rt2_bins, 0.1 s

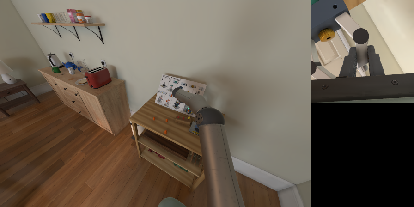R 667 179 978, 22 -85 -48, 90 0 43, 17. Base. Camera 6 193 1486, 67 39 -63, 51 -86 0

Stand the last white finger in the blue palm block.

0 128 128 129 128 127 128 181 128 128 128
